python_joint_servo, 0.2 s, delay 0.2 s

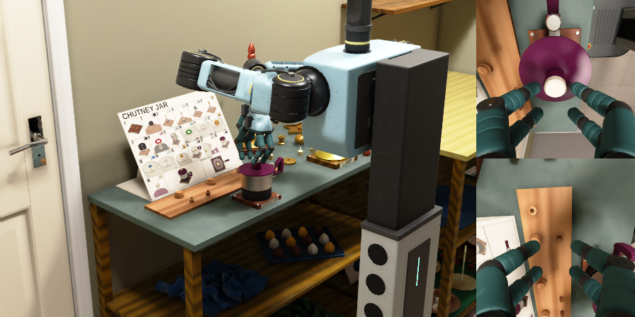R joints 67 31 -73 90 -110 94 58, 501 -121 130, 0 1 -100, -100 5 0, 36, tips 19 -26 131, 19 26 131, -19 26 131, -19 -25 131. L joints 97 12 -108 103 -88 84 -93, 381 20 140, 1 20 -98, -100 5 0, 35, tips 18 25 131, 19 -26 131, -19 -24 131, -19 24 131. Torso joints 738. Base. Camera -919 1446 887, 64 -67 -36, -73 -69 -1
right.servo_j([1.168, 0.548, -1.268, 1.577, -1.913, 1.645, 1.010])
right.gripper.move(0.036)
right.move_thumb(0.019, -0.026, 0.131)
right.move_index(0.019, 0.026, 0.131)
right.move_middle(-0.019, 0.026, 0.131)
right.move_ring(-0.019, -0.025, 0.131)
left.servo_j([1.688, 0.204, -1.892, 1.790, -1.539, 1.459, -1.622])
left.gripper.move(0.035)
left.move_thumb(0.018, 0.025, 0.131)
left.move_index(0.019, -0.026, 0.131)
left.move_middle(-0.019, -0.024, 0.131)
left.move_ring(-0.019, 0.024, 0.131)
torso.move(0.738)
base.move(0.000, 0.000, 0.000)

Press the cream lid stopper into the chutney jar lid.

right.move_middle(-0.019, 0.025, 0.131)
left.servo_j([1.713, 0.213, -1.867, 1.800, -1.511, 1.484, -1.628])
left.gripper.move(0.025)
left.move_thumb(0.018, 0.021, 0.131)
left.move_index(0.019, -0.020, 0.131)
left.move_middle(-0.019, -0.020, 0.131)
left.move_ring(-0.019, 0.020, 0.131)
